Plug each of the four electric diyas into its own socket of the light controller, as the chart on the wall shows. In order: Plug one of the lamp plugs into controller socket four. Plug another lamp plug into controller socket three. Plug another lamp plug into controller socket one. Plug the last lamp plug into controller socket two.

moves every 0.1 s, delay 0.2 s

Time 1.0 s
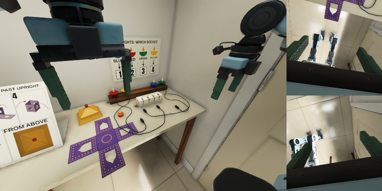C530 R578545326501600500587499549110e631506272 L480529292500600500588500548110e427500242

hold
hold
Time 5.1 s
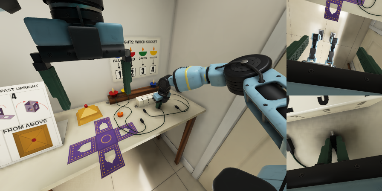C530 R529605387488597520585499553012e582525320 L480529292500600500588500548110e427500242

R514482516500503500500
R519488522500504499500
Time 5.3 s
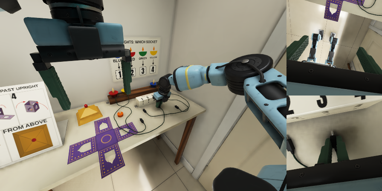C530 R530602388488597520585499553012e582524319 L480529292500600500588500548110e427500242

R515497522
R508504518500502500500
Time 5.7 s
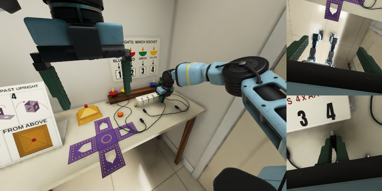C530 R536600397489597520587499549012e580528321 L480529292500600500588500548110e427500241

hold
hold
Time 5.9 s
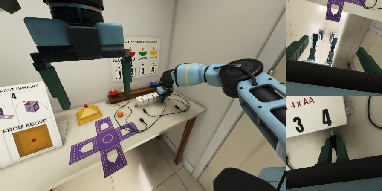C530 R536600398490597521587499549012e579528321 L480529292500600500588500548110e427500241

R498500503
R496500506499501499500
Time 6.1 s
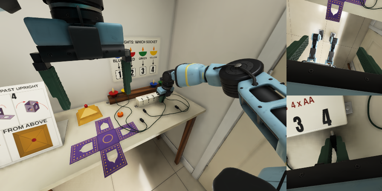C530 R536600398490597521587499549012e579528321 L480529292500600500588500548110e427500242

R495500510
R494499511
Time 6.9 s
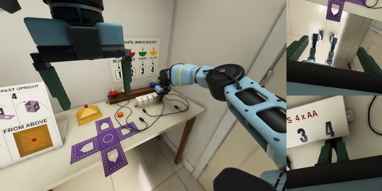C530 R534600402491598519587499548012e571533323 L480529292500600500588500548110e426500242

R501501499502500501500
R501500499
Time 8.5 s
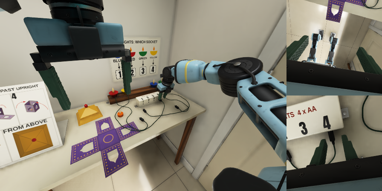C530 R540593398490597521588498548034e582525320 L480529292500600500588500548110e427500242

R538504481500501501500
R537508482500502501500
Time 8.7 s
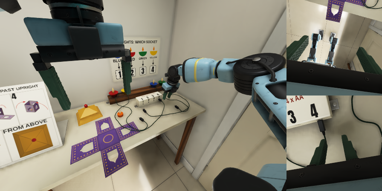C530 R548592394491597522588498547034e591523316 L480529292500600500588500548110e427500242

R531511485
R522511489
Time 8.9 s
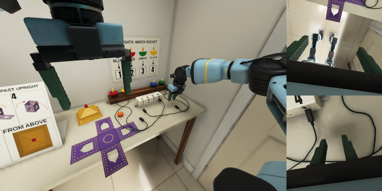C530 R557594390490597522589499546034e600523313 L480529292500600500588500548110e427500242

R512507494
hold
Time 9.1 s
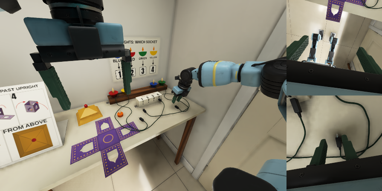C530 R562597387490597522589499546034e605524311 L480529292500600500588500548110e427500242

hold
R500500500
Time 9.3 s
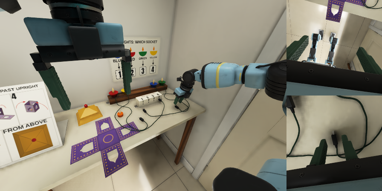C530 R563597387490597522589499546034e606525310 L480529292500600500588500548110e427500242

R500502500
R500512498
R500521496
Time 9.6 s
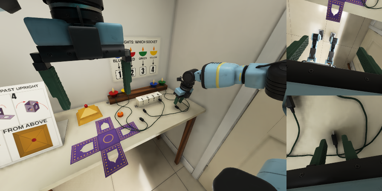C530 R563597387490597522589499546034e606525310 L480529292500600500588500548110e427500242

R501521497
R501514499
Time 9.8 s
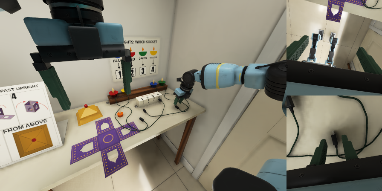C530 R563602386490597522589499546034e606526311 L480529292500600500588500548110e427500242

R500507500
R500502500
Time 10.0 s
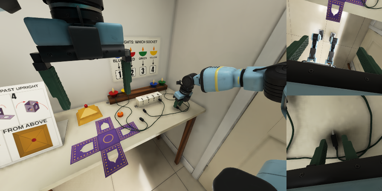C530 R563604386490597522589499546034e606527311 L480529292500600500588500548110e427500241

hold
R500500500500500500466
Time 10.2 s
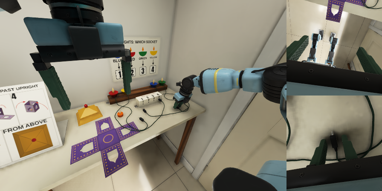C530 R563605386490597522589499546034e606527311 L480529292500600500588500548110e427500242

hold
hold
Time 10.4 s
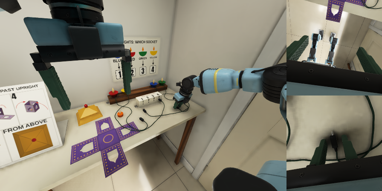C530 R563605386490597522589499546032e606528311 L480529292500600500588500548110e427500242

hold
hold
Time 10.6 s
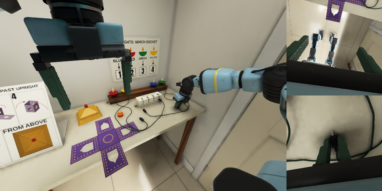C530 R563605386490597522589499546013e606527311 L480529292500600500588500548110e427500242

hold
hold
hold
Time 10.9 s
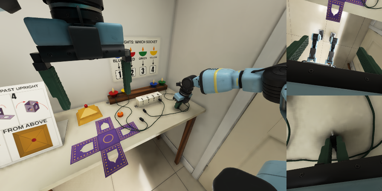C530 R563605386490597522589499546012e606527311 L480529292500600500588500548110e427500242

R496491500
R490481501
R481473502
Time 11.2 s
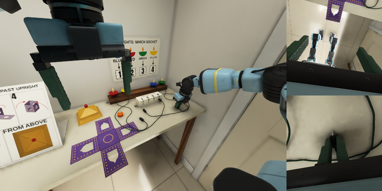C530 R562604386490597522589499546012e606527311 L480529292500600500588500548110e427500241

R473474502500499500500
R465483503
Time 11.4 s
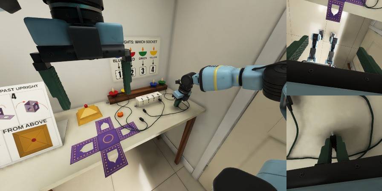C530 R559599386490597522589499546012e604525311 L480529292500600500588500548110e427500242

R460493503499499500500
R459499503
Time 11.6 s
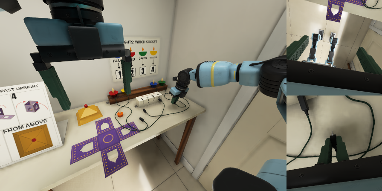C530 R551594387490597522588499547012e599522313 L480529292500600500588500548110e427500242

R458501504500499500500
R460506506
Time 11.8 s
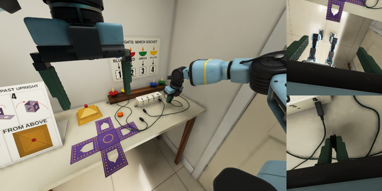C530 R543594388490597521588499547012e592521315 L480529292500600500588500548110e427500241

R464511507501499500500
R475515507
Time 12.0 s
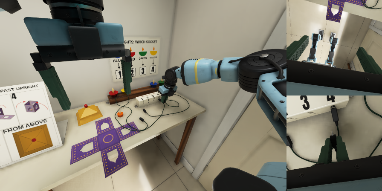C530 R534595389490597521588499548012e584522318 L480529292500600500588500548110e427500242

R486516507e487515507
R495510505500500501500e497513504
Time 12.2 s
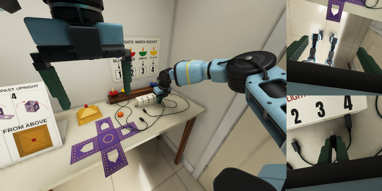C530 R527599391490597521588498548012e579524320 L480529292500600500588500548110e427500241

hold
hold
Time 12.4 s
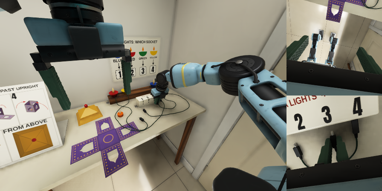C530 R526601391490597521588499548012e578527321 L480529292500600500588500548110e427500241

hold
R499499505
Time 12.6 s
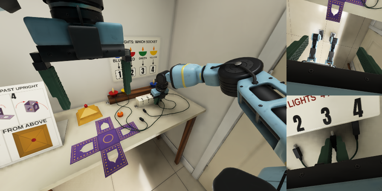C530 R526600391489597521588499548012e578527321 L480529292500600500588500548110e427500242

R497498510
R495498511500500499500
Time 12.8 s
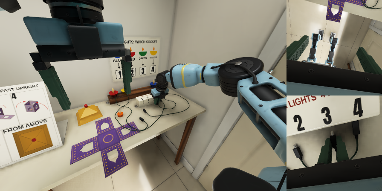C530 R526600392489597521588499548012e577527321 L480529292500600500588500548110e427500242

R493499511
R494500512e488511504
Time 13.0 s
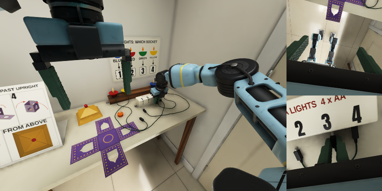C530 R525600394490597521587499548012e574528322 L480529292500600500588500548110e427500242

R494500511e494512503
R495501510e495507502
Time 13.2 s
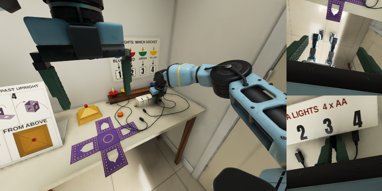C530 R524600396491598520587498548012e571531323 L480529292500600500588500548110e427500242

hold
R499500504
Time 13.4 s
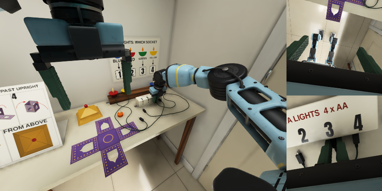C530 R524600396491598519587499548012e571532323 L480529292500600500588500548110e426500242

R501500500
R501500499
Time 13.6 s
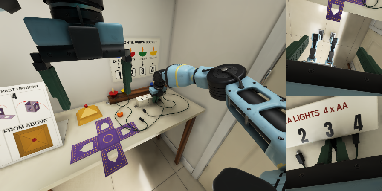C530 R524600396491598520587498548012e571532323 L480529292500600500588500548110e427500242

hold
R500500499
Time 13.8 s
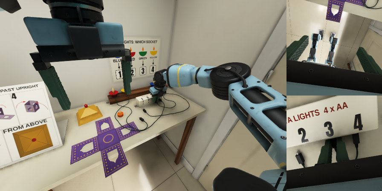C530 R524600396490597521588498548012e573531322 L480529292500600500588500548110e427500241

hold
R500500499500500500522
hold
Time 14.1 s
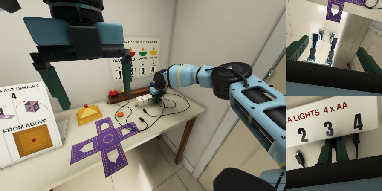C530 R524600396490597522588498548012e574531322 L480529292500600500588500548110e427500241

R500500500
hold
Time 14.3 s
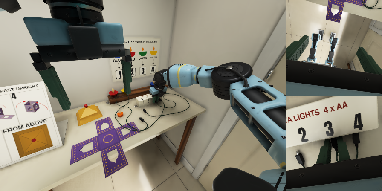C530 R524600396490597522588498548030e574531322 L480529292500600500588500548110e427500242

hold
hold
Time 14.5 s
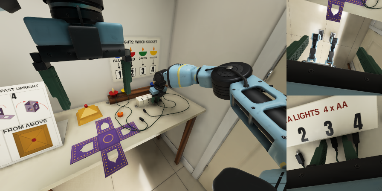C530 R524600396490597521588498548034e573531322 L480529292500600500588500548110e427500242

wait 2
R500491498
R498482495
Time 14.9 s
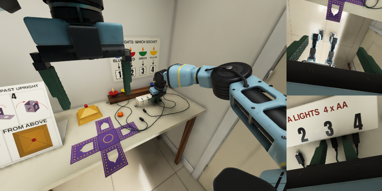C530 R524600396490597521588498548034e573531322 L480529292500600500588500548110e427500242

R486481484500499500500
R473487472500498500500e502488497
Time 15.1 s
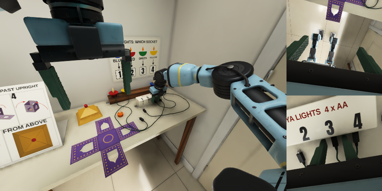C530 R524596395490597522588498548034e574529322 L480529292500600500588500548110e427500241

R465496465500497500500e502493497
R465504465500497500500e499501500
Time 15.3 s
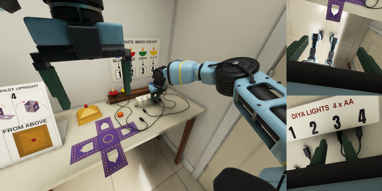C530 R518593389490597522587498549034e575526321 L480529292500600500588500548110e427500242

R471511471499497501500e497506502
R479513478499498501500e496505502
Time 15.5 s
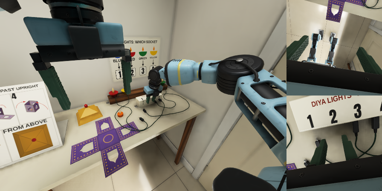C530 R511594381490597522586498551034e575525321 L480529291500600500588500548110e427500242

R489510488
hold
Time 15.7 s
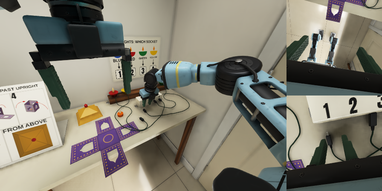C530 R506597377489597521585499553034e574526321 L480529291500600500588500548110e427499241

R500501499
hold
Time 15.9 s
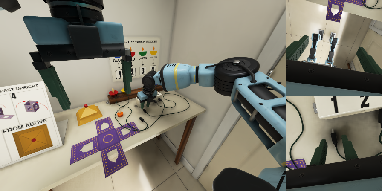C530 R505598376489597521585499553034e573527321 L480529291500600500588500548110e427500241

R500502500
R499510500
